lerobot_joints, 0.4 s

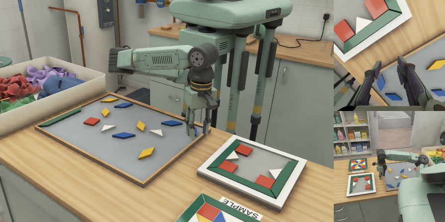R joints 15 106 -69 110 -67 103 34, 531 292 75, 0 1 -100, 92 -39 0, 41. Torso joints 574. Base. Camera 1187 822 576, -62 -64 -46, -72 69 1
{"j1.pos": 15.1, "j2.pos": 106.4, "j3.pos": -69.0, "j4.pos": 110.4, "j5.pos": -67.1, "j6.pos": 102.6, "j7.pos": 33.6, "grip.pos": 34, "t1.pos": 574.3, "forward.pos": 0.0, "left.pos": 0.0, "turn_left.pos": 0.0}

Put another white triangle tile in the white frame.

{"j1.pos": 34.2, "j2.pos": 106.0, "j3.pos": -66.2, "j4.pos": 118.8, "j5.pos": -64.0, "j6.pos": 102.3, "j7.pos": -1.7, "grip.pos": 34, "t1.pos": 572.9, "forward.pos": -0.1, "left.pos": 0.0, "turn_left.pos": 0.0}
